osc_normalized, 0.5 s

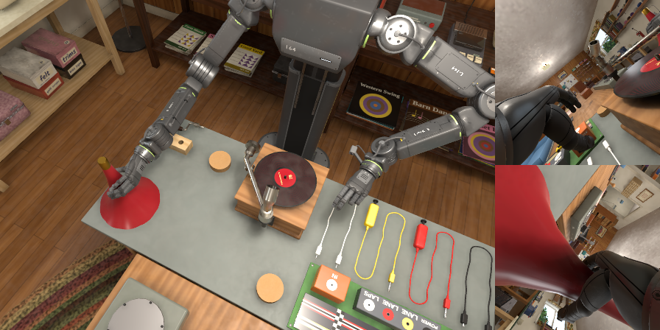R 710 -380 136, 70 -69 -17, 70 71 0, 70, tips 13 -2 104, 18 81 106, 3 81 105, -10 81 102, -23 81 90. L 459 260 150, 59 -17 -79, -76 20 -62, 52, tips 13 -7 105, 20 -72 106, 5 -71 105, -8 -34 56, -18 -33 50. Base. Camera 938 162 989, -48 -21 -85, -44 90 3

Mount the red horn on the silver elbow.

[0.011, -0.008, 0.000, 0.000, 0.000, 0.000, -0.75, 0.000, 0.000, 0.000, 0.000, 0.000, 0.000, 0.000, 0.000, 0.000, 0.000, 0.000, 0.000, 0.000, 0.000, 0.000, 0.000, 0.000, 0.000, 0.000, 0.000, 0.000, -0.29, 0.000, 0.000, 0.000, 0.000, 0.000, 0.000, 0.000, 0.000, 0.000, 0.000, 0.000, 0.000, 0.000, 0.000, 0.000, 0.000, 0.000, 0.000]
